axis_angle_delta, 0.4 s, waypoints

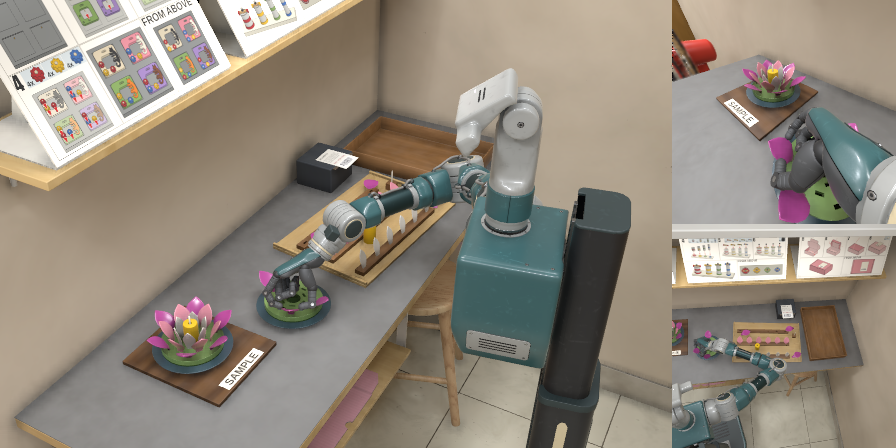R 470 -77 44, -13 55 -82, 97 24 1, 20, tips 16 22 107, 17 69 108, 6 45 63, -10 43 56, -22 41 51. Base. Camera -10 1113 1125, 25 -79 -56, -95 -30 0

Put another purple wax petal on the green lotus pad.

position: 0.1 0.0 -0.4; rotation: 0.14 0.09 -0.99 0.5; gripper: 0.5; thumb: 0.0 0.1 -0.1; index: 0.0 -0.2 -0.1; middle: 0.0 0.0 0.0; ring: 0.0 0.0 0.0; little: 0.1 -0.1 0.0
base: 0.0 0.0 0.0
